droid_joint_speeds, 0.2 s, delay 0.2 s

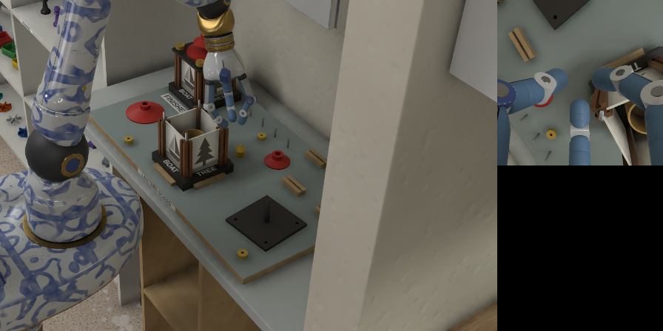R joints -5 12 7 112 -24 63 -94, 445 -7 185, -1 -35 -94, -48 82 -30, 24, tips 0 -20 147, 18 10 147, -17 9 147. Torso joints 550. Base. Camera -397 -1144 1173, 49 62 -62, 81 -58 5

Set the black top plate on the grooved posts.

[0.80, 0.21, -0.24, -0.03, 0.76, -0.29, -1.41, 0.83, 0.000, 0.000, 0.000, 0.000, 0.000, 0.000, 0.000, 0.000, 0.000, 0.000, 0.000, 0.000, 0.00]
